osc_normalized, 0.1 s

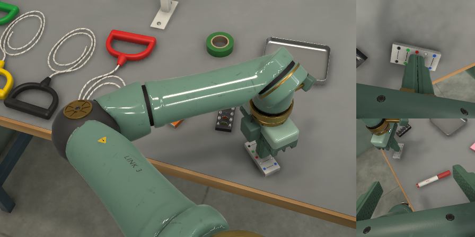R 422 -21 247, 29 68 -67, 89 -45 -8, 110. L 439 242 31, 1 0 -100, -78 -63 -1, 0. Camera -36 241 782, 55 19 -81, 24 -97 -6

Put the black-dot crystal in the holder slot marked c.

[0.000, 0.000, 0.000, 0.000, 0.000, 0.000, -1.00, -0.003, 0.003, 0.025, 0.000, 0.000, 0.000, 0.98]
